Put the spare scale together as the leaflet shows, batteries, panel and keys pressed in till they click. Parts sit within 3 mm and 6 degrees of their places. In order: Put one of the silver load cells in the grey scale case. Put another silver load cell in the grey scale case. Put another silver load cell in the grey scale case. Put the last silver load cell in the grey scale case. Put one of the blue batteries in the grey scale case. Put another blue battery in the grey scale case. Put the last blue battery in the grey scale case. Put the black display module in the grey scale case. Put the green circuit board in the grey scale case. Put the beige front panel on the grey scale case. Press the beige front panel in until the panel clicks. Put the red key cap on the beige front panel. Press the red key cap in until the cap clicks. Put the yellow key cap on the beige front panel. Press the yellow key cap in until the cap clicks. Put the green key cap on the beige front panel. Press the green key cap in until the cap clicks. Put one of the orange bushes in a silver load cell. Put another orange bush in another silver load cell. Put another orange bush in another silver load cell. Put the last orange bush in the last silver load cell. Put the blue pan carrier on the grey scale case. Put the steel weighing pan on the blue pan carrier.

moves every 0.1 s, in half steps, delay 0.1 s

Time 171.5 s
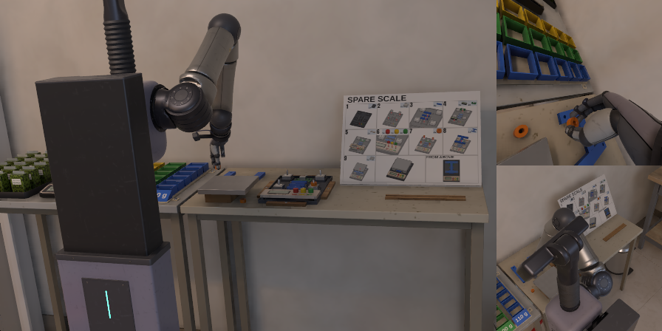C515 R467621716500600499479501598012t513526604i520550605m505552605r492535548e484513658

R632498550t501509498m500495498
R643498522t501510497
R644500498i499495498m500494498
R644500477t501510497
R640500464
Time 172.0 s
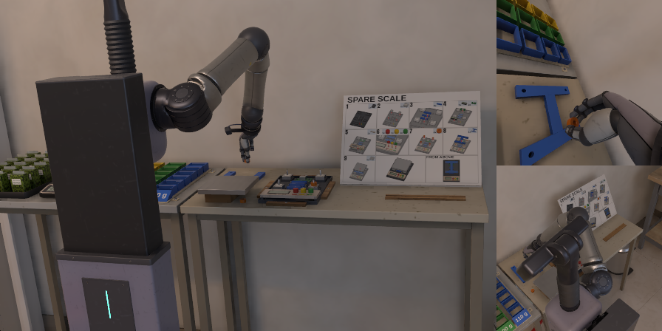C515 R492621725500600500479500598011t513527604i520550605m505552605r492536547e504523652

R633506456
R620514453i499496499
R592526461t500508498m499495498
R564534471t500507498i500497499m499496498
R535528482
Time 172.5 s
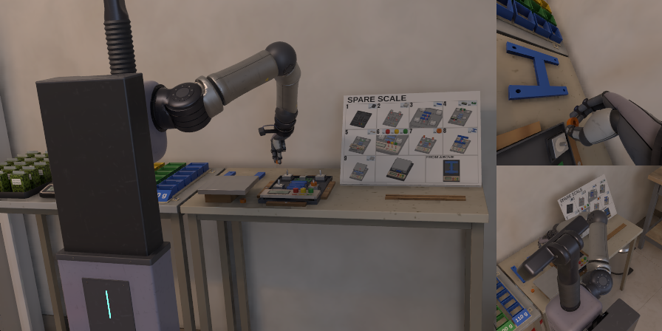C515 R518623718500600501479499598011t513527604i520550605m505552605r492536547e519534637

hold
hold
hold
hold
R497504501
R496510500
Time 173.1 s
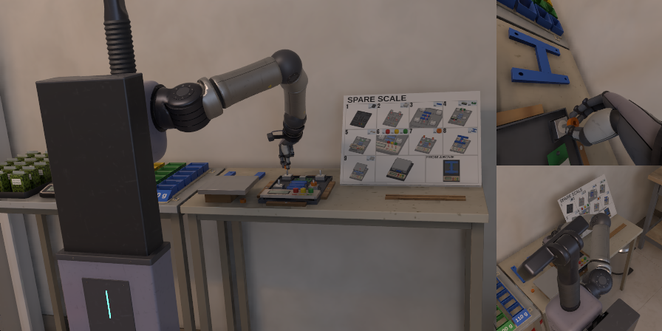C515 R522626716500600500479500598011t512526604i520549605m505552605r492536547e521538635

R496518500
R496522500
R498524499
R498520499
R498514499
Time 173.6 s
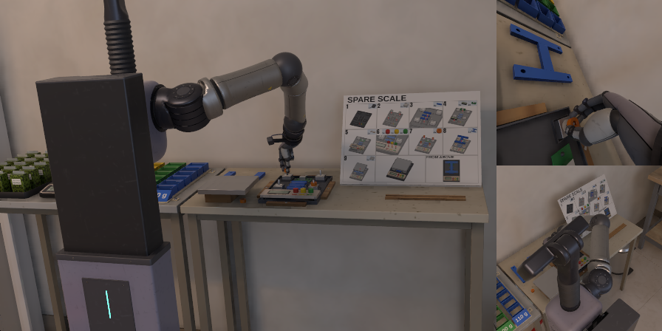C515 R522630716500600500479500598011t512526604i520549605m505552605r492536547e521540636

hold
hold
hold
hold
R498500499t500504499i499499499m500498499
R498502499t499500500i500499500m500499500
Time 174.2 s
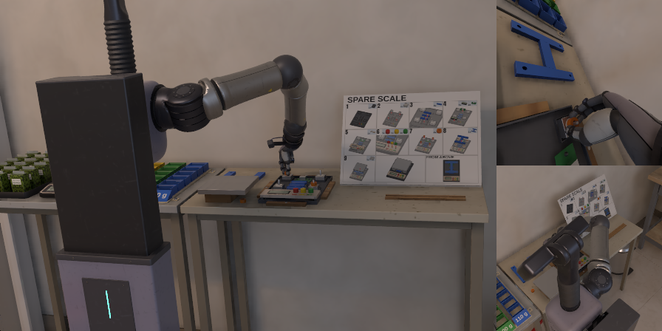C515 R522632716500600501479500598011t512526604i520549605m505552605r492536547e522541636

Rt500498500i500501500m500501500
R498500499t500497500i500503500m500503500
R498490499t500496500i500504500m500504500
R495482502t500492500i500512500m500508500r500499502
R478476520t500490500i500513500m500510500r500499504
